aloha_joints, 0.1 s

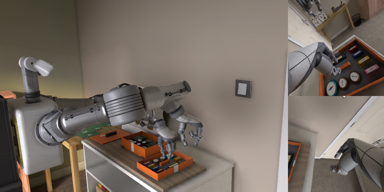R joints 119 102 -116 108 -103 64 -120, 549 -480 234, 0 0 -100, 87 -49 0, 16, tips 15 28 134, 16 74 135, 7 47 81, -11 44 71. L joints 86 9 -74 75 91 -51 -11, 598 -268 85, 0 -1 -100, -1 100 -1, 10, tips 16 -32 134, 17 -69 136, 7 -47 80, -11 -44 71. Torso joints 627. Base. Camera -212 -1167 665, 59 78 -21, 79 -61 -4
[1.503, 0.156, -1.289, 1.302, 1.581, -0.887, -0.184, 0.09, 0.016, -0.032, 0.134, 0.017, -0.069, 0.136, 0.007, -0.047, 0.080, -0.011, -0.044, 0.071, 2.070, 1.781, -2.023, 1.892, -1.798, 1.115, -2.086, 0.16, 0.015, 0.028, 0.134, 0.016, 0.074, 0.135, 0.007, 0.047, 0.081, -0.011, 0.044, 0.071, 0.627, 0.000, 0.000, 0.000]

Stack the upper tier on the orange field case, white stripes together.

[1.494, 0.152, -1.294, 1.290, 1.577, -0.886, -0.199, 0.09, 0.016, -0.032, 0.134, 0.016, -0.069, 0.135, 0.007, -0.047, 0.080, -0.011, -0.043, 0.070, 2.070, 1.781, -2.022, 1.892, -1.797, 1.116, -2.086, 0.16, 0.015, 0.028, 0.134, 0.016, 0.074, 0.135, 0.006, 0.047, 0.081, -0.011, 0.043, 0.072, 0.627, 0.000, 0.000, 0.000]
